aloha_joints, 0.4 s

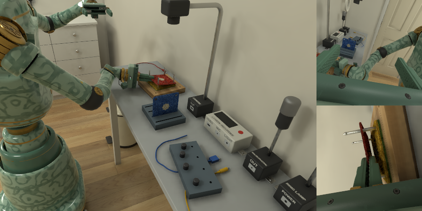R joints 53 4 -76 77 -7 -104 31, 620 -34 60, 94 -30 -14, -15 -2 -99, 3. L joints 34 61 -7 115 -59 75 -74, 429 207 328, 7 -100 -7, -100 -7 7, 110. Torso joints 271. Base. Camera 258 -960 558, 33 76 -55, 92 -38 4
[0.587, 1.064, -0.116, 2.010, -1.035, 1.312, -1.291, 1.00, 0.926, 0.062, -1.327, 1.353, -0.127, -1.818, 0.543, 0.03, 0.271, 0.000, 0.000, 0.000]

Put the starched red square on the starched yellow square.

[0.587, 1.064, -0.116, 2.010, -1.035, 1.312, -1.291, 1.00, 0.925, 0.064, -1.321, 1.357, -0.115, -1.819, 0.529, 0.12, 0.271, 0.000, 0.000, 0.000]
